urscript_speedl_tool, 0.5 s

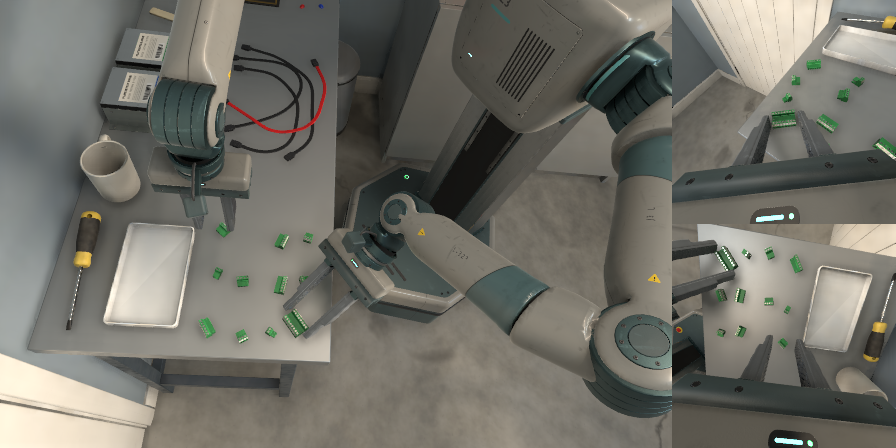R -119 666 340, 0 100 0, -100 0 2, 40. L 34 765 211, -59 68 -44, -61 -1 79, 49. Camera 784, 11 88 46, 99 -12 0

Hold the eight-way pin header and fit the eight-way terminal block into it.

speedl(in_tool([0.000, 0.000, 0.000, 0.00, 0.00, 0.00]), a=5) # right
rq_move(176) # right
speedl(in_tool([0.047, 0.001, -0.105, 0.00, 0.00, 0.00]), a=5) # left
rq_move(157) # left
